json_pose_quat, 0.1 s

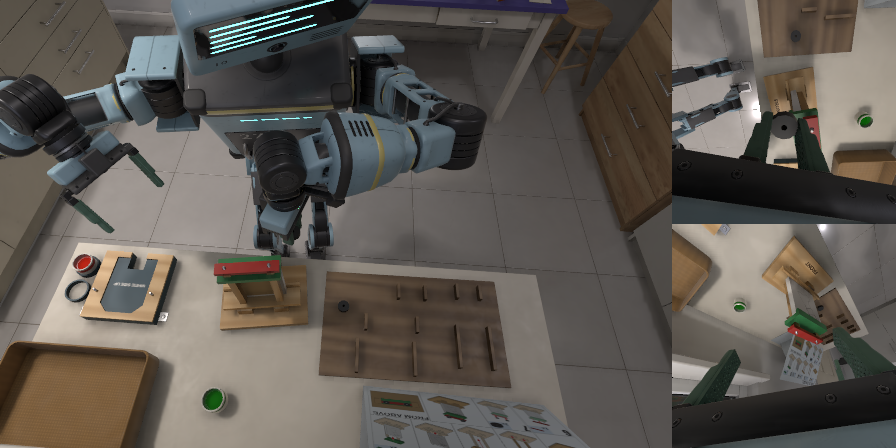R 397 -252 387, 34 44 -83, -80 60 -1, 110. L 447 35 332, -1 0 -100, 91 -42 -1, 27. Base. Camera 814 81 973, -51 5 -86, 8 100 1
{"right": {"position": [0.397, -0.252, 0.387], "rotation": [0.261, -0.431, 0.855, 0.125], "gripper": 0.110}, "left": {"position": [0.447, 0.035, 0.332], "rotation": [0.004, -0.843, -0.537, 0.003], "gripper": 0.027}, "base": [0.000, 0.000, 0.000]}

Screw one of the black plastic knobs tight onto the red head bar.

{"right": {"position": [0.397, -0.255, 0.387], "rotation": [0.262, -0.430, 0.855, 0.126]}, "left": {"position": [0.447, 0.032, 0.332], "rotation": [0.005, -0.844, -0.537, 0.001], "gripper": 0.020}, "base": [0.000, -0.024, 0.000]}
